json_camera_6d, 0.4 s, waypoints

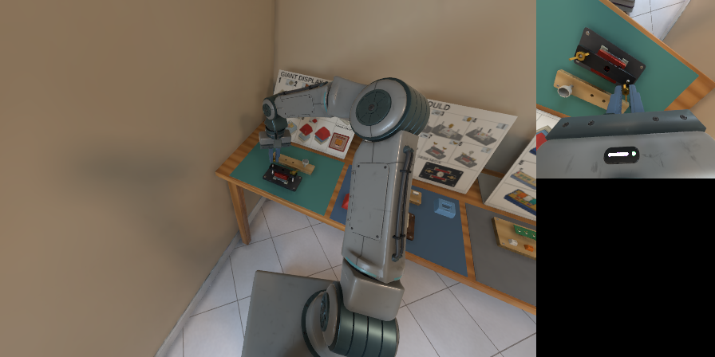R 24 -79 788, -1 66 75, -99 10 -10, 13. Base. Camera 635, 0 -65 -76
{"arm": {"position": [0.024, -0.079, 0.788], "rotation": [0.143, 0.746, -0.651, -0.990, 0.102, -0.100], "gripper": 0.013}, "base": [0.000, 0.000, 0.000]}

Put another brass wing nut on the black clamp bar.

{"arm": {"position": [0.023, -0.077, 0.791], "rotation": [0.141, 0.746, -0.651, -0.990, 0.101, -0.099], "gripper": 0.000}, "base": [0.000, 0.000, 0.000]}
